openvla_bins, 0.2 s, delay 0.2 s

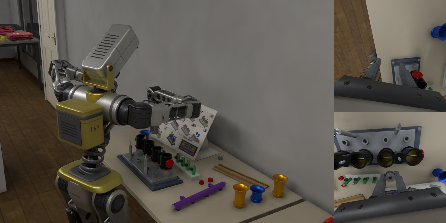R -69 100 1994, -2 94 33, -65 -26 72, 25. L -301 62 2097, -2 94 33, 98 -4 19, 50. Base. Camera 931, 2 -95 -33

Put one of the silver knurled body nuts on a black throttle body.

120 127 130 129 84 113 0 128 128 128 128 128 128 115 128 128 128
